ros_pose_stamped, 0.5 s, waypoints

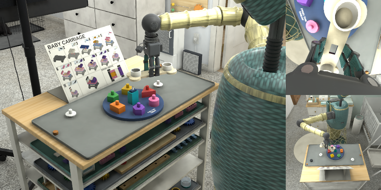R 607 -409 151, 0 0 -100, 70 -71 0, 52. Base. Camera -17 1060 871, 37 -80 -47, -91 -41 -2
pose: {position: {x: 0.6072, y: -0.4086, z: 0.1510}, orientation: {x: 0.925, y: 0.381, z: -0.001, w: 0.002}}
gripper: {position: 0.0517}
base: {forward: 0.0000, left: 0.0000, turn_left: 0.000}

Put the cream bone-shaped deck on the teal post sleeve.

pose: {position: {x: 0.6466, y: -0.3186, z: 0.1460}, orientation: {x: 0.840, y: 0.542, z: 0.000, w: -0.001}}
gripper: {position: 0.0417}
base: {forward: 0.0001, left: 0.0000, turn_left: 0.000}
